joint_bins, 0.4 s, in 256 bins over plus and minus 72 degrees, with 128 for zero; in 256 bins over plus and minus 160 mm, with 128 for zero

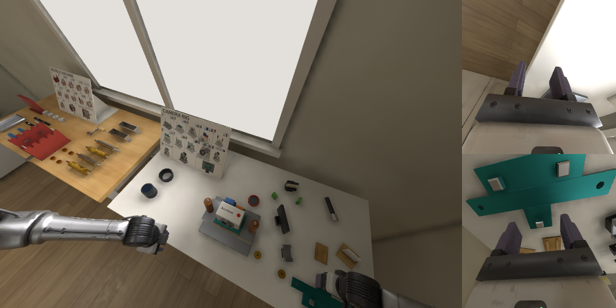R joints 66 74 -124 130 -139 55 -90, 241 -348 49, 0 0 -100, 27 96 0, 70. L joints 74 67 -123 133 49 -62 -12, 281 300 89, 0 0 -100, 100 -1 0, 44. Torso joints 457. Base. Camera 233 12 778, 59 9 -80, 16 -99 0

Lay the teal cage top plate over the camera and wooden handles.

126 126 128 125 127 126 129 190 128 128 128 128 128 128 128 120 128 128 128 128
